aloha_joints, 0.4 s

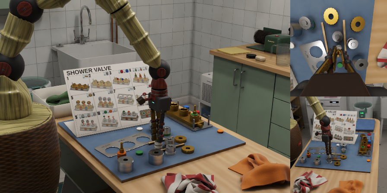R joints 17 23 35 89 0 33 -20, 570 -169 68, 0 0 -100, 6 -100 0, 14. Torso joints 329. Base. Camera -146 -1507 755, 42 85 -32, 90 -44 1
[0.304, 0.401, 0.602, 1.559, -0.003, 0.570, -0.358, 0.11, 0.329, 0.000, 0.000, 0.000]

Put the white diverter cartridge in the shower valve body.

[0.266, 0.345, 0.560, 1.566, -0.002, 0.660, -0.312, 0.06, 0.329, 0.000, 0.000, 0.000]
